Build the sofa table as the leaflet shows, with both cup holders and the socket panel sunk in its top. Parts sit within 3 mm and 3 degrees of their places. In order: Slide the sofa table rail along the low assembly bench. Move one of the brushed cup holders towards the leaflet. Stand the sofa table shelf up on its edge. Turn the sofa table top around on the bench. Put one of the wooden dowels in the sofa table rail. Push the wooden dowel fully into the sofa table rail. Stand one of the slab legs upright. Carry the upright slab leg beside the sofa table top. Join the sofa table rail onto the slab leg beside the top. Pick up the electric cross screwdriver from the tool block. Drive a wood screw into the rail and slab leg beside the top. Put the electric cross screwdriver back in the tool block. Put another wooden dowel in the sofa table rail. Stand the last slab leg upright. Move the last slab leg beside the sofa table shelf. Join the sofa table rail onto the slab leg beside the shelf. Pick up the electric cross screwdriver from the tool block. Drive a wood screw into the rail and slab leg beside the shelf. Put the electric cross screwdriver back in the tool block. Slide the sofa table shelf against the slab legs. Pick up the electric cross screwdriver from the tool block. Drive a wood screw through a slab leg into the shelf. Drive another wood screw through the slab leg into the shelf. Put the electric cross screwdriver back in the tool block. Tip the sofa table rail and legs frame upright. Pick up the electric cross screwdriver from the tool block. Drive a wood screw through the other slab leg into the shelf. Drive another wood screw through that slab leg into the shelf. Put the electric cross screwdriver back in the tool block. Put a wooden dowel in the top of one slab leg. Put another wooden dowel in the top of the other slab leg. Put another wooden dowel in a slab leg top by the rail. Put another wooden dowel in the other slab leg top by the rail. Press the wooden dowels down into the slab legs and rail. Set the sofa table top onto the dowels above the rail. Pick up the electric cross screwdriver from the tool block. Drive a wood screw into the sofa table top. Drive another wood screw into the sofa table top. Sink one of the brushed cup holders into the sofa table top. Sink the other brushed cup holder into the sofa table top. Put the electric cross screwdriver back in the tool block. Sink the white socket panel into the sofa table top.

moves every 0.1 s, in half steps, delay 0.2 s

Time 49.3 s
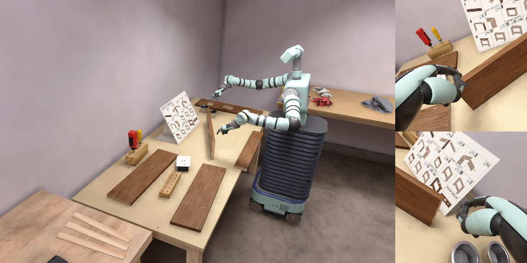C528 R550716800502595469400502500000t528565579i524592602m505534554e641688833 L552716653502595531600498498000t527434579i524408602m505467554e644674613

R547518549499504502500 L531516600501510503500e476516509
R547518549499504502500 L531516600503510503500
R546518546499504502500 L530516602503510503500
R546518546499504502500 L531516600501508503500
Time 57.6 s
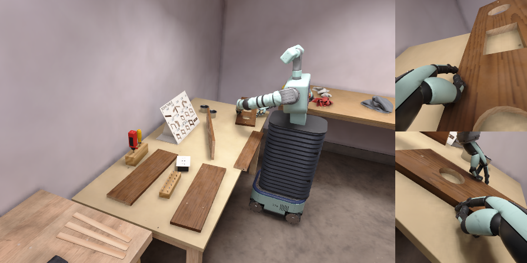C528 R654762822489595471403496524000t528565579i531581605m505534554e754711831 L605761828528595512541499409000t527434579i528400598m505467554e601693731

Ri497525487 Li506519506
R491494501500502500500i496525487 L515494499i505520506
Ri495525487 Li504522507
Ri494525486 Li504523507
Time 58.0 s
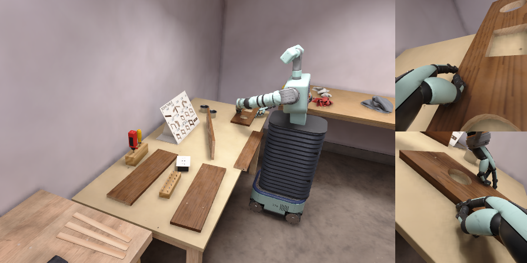C528 R652762820490595471403497523000t528565579i532586605m505534554e752714830 L605761831528595511540499408000t527434579i528399598m505467554e603692735

Ri493525486 Li503524507
R499494502i493526485 L510496495i502525507
R503492499i492526485 L507496498i502526507
R508492496i491525485 L499494504i501526507
R513488494i491523486 L494490506
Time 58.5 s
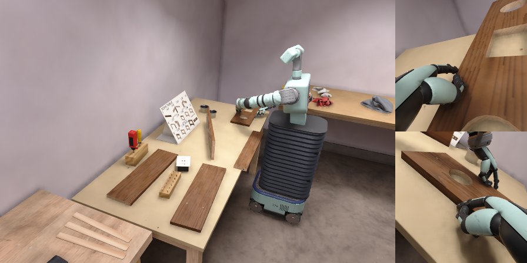C528 R652762820490595470402497522000t528565579i530588604m505534554e752713831 L605761831528595511540499408000t527434579i528402599m505467554e604692735

R513478494i491520486 L492480504502506501500i499522504
R511466493i493516488e511494491 L495468503i499518503
R506452494i495512490e509492499 L497454501i498516502
R504448495i502501498e503490509 L500446500i500506501
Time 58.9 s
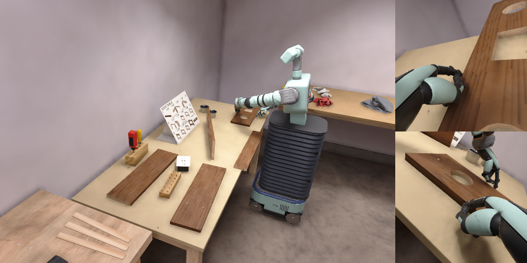C528 R655760818490595470403497523000t528565579i521599600m505534554e755712829 L602759833528595511538500408000t527434579i528416604m505467554e605692737

R504458495i505490506e500490513 L501456498i501490499
R503470497i505489506e501494511 L501470498i498484497
Ri505493503e498498506 L501482498i497486497
R501494498i503498500 L501492498i497491498
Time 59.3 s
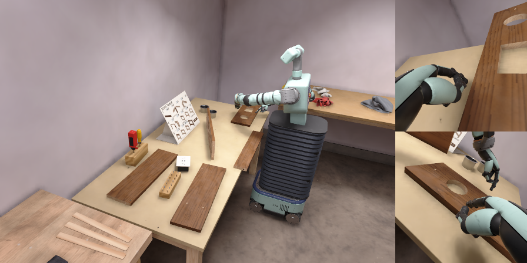C528 R656750817489595471403496524000t528565579i520603598m505534554e757710830 L602750834528595511537500407000t527435580i527425606m505467554e601687736

Ri502499500 Li499494498
hold
hold
hold
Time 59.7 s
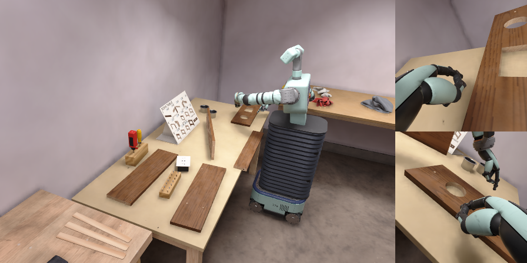C528 R656749817489595471403496524000t528565579i524592603m505534554e757709831 L602748834528595511537500407000t527435579i524410603m505467554e601686736

Rt500499502m500500501
Rt499487513i498502499m500499511
Rt494461526i496501500m499509534
Rt490438523i495500500m499535547
Rt488440511i496500500m499554538
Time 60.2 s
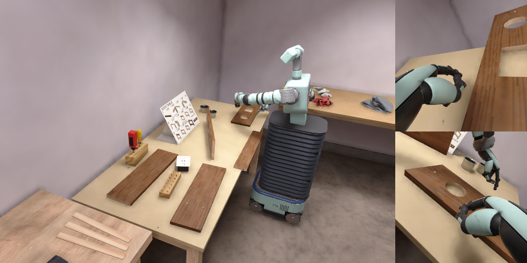C528 R656749817489595471403496524000t528562583i523590604m505533557e757709831 L602748834528595511537500407000t527435579i525408602m505467554e601686736

Rt490458499m499547517
Rm500526502
Rm500510499
hold
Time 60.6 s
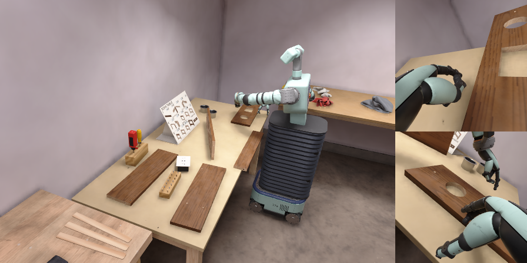C528 R656749817489595471403496524065t517503607i518589604m504573606e757709831 L602748834528595511537500407000t527435579i525408602m505467554e601686736

hold
hold
B500501500
B499505500
B498510500
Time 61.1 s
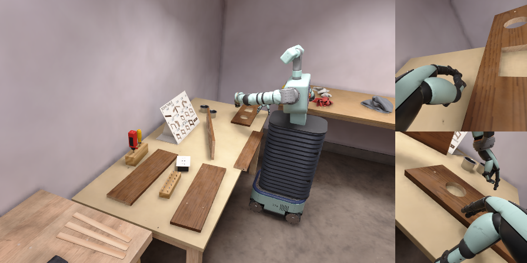C528 R656749817489595471403496524081t513490603i518589604m504590605e757709831 L602748834528595511537500407000t527435579i525408602m505467554e601686736

B497515500
B496520500
B495526500
B494531501
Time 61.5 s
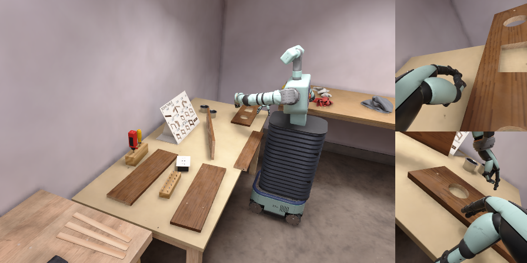C528 R655749814489595471403496524081t513490603i518589604m504590605e756710826 L601748830528595511537500407000t527435579i525408602m505467554e599686732

B493535501
B492539501
B491544500
B491548500
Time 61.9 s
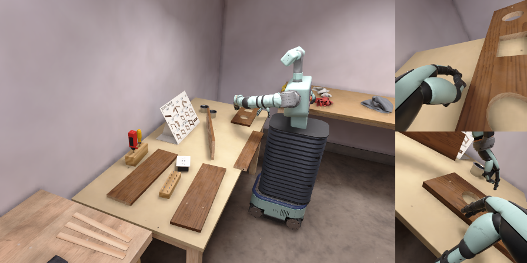C528 R652749800489595471403496524081t513490603i518589604m504590605e753710813 L597748816528595511537500407000t527435579i525408602m505467554e597686718

B490552501
B489555501
B489558501
B488561501
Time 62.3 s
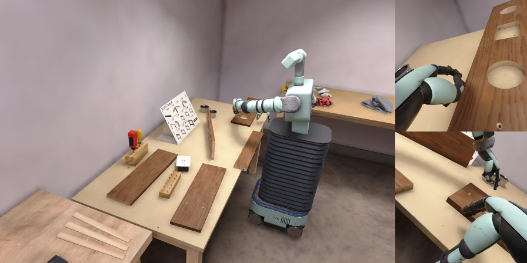C528 R647749779489595471403496524081t513490603i518589604m504590605e748710792 L593748795528595511537500407000t527435579i525408602m505467554e592686697

B487564501
B487566501
B487567501
B487569501
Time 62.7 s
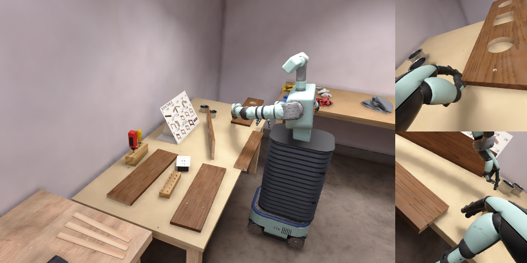C528 R641749752489595470403496523081t513490603i518589604m504590605e742709765 L586748768528595511537500407000t527435579i525408602m505467554e586686669

B487571501
B486571501
B486571501
B486570501
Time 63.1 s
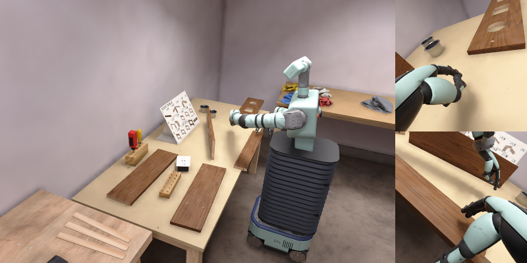C528 R635749725489595470403496523081t513490603i518589604m504590605e735709734 L580748740528595512537500407000t527435579i525408602m505467554e579686639

B486570501
B487569501
B487568501
B487566501
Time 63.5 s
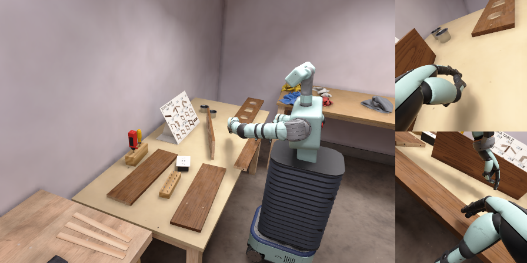C528 R627749689490595471403496523081t513490603i518589604m504590605e728709703 L572748704528595512538500407000t527435579i525408602m505467554e573686607

B487564501
B488561500
B489558500
B489555501
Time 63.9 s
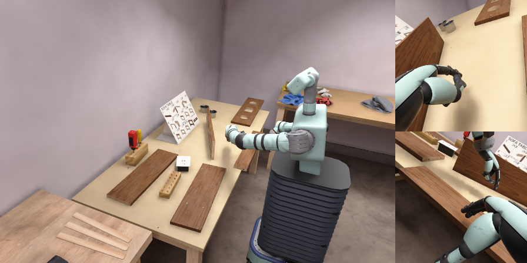C528 R620749659490595471403496522081t513490603i518589604m504590605e721709674 L566748674528595512538500408000t527435579i525408602m505467554e567686577

B490552501
B491548501
B491544501
B492540500
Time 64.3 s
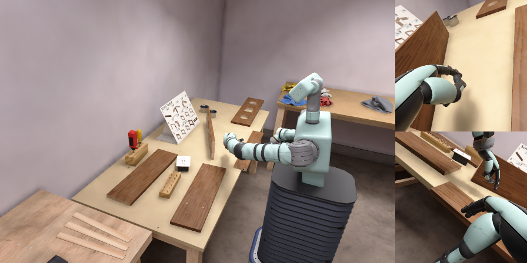C528 R615749634490595471403496522081t513490603i518589604m504590605e716709649 L560748649528595512538500408000t527435579i525408602m505467554e561686552

B493535500
B494531501
B495526501
B496521500
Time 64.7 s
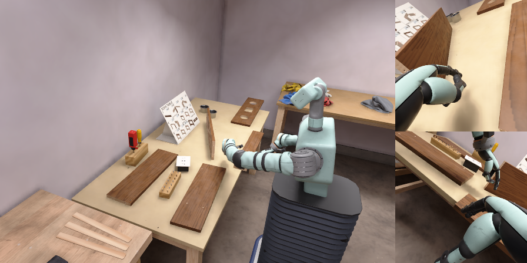C528 R611749615490595471403496522081t513490603i518589604m504590605e712709631 L557748631528595512538500408000t527435579i525408602m505467554e558686533

B497516500
B498510500
B499505500
B501504500
